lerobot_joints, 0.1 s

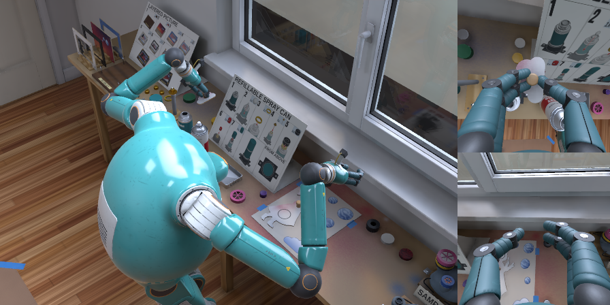R joints 50 48 -15 128 38 -81 125, 553 -166 307, 81 29 -51, 34 -94 0, 30, tips 0 -24 146, 12 23 146, -12 23 147. L joints -13 59 53 131 73 -97 119, 310 508 231, 48 5 -87, 28 -95 10, 9, tips 0 13 145, 12 -13 147, -12 -11 146. Torso joints 465. Base. Camera -293 -1191 1562, 28 68 -68, 92 -39 -1
{"right_j1.pos": 49.7, "right_j2.pos": 48.3, "right_j3.pos": -15.3, "right_j4.pos": 127.7, "right_j5.pos": 38.0, "right_j6.pos": -81.1, "right_j7.pos": 125.3, "right_grip.pos": 24, "right_thumb_x.pos": 0.0, "right_thumb_y.pos": -24.2, "right_thumb_z.pos": 145.6, "right_index_x.pos": 11.5, "right_index_y.pos": 23.3, "right_index_z.pos": 146.3, "right_middle_x.pos": -11.5, "right_middle_y.pos": 23.1, "right_middle_z.pos": 147.0, "left_j1.pos": -13.1, "left_j2.pos": 58.9, "left_j3.pos": 52.8, "left_j4.pos": 130.6, "left_j5.pos": 73.2, "left_j6.pos": -97.2, "left_j7.pos": 119.0, "left_grip.pos": 7, "left_thumb_x.pos": 0.0, "left_thumb_y.pos": 13.4, "left_thumb_z.pos": 145.0, "left_index_x.pos": 11.5, "left_index_y.pos": -13.1, "left_index_z.pos": 146.7, "left_middle_x.pos": -11.5, "left_middle_y.pos": -11.5, "left_middle_z.pos": 146.2, "t1.pos": 465.1, "forward.pos": 0.0, "left.pos": 0.0, "turn_left.pos": 0.0}

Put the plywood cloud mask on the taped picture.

{"right_j1.pos": 49.8, "right_j2.pos": 48.3, "right_j3.pos": -15.3, "right_j4.pos": 127.7, "right_j5.pos": 38.1, "right_j6.pos": -81.1, "right_j7.pos": 125.3, "right_grip.pos": 24, "right_thumb_x.pos": 0.0, "right_thumb_y.pos": -24.3, "right_thumb_z.pos": 145.5, "right_index_x.pos": 11.5, "right_index_y.pos": 23.4, "right_index_z.pos": 146.3, "right_middle_x.pos": -11.5, "right_middle_y.pos": 23.2, "right_middle_z.pos": 147.0, "left_j1.pos": -9.6, "left_j2.pos": 62.3, "left_j3.pos": 49.7, "left_j4.pos": 133.1, "left_j5.pos": 79.3, "left_j6.pos": -96.7, "left_j7.pos": 118.8, "left_grip.pos": 0, "left_thumb_x.pos": 0.0, "left_thumb_y.pos": -1.2, "left_thumb_z.pos": 138.2, "left_index_x.pos": 11.5, "left_index_y.pos": -0.1, "left_index_z.pos": 141.7, "left_middle_x.pos": -11.5, "left_middle_y.pos": -1.5, "left_middle_z.pos": 142.2, "t1.pos": 464.9, "forward.pos": -0.1, "left.pos": -0.2, "turn_left.pos": 0.0}
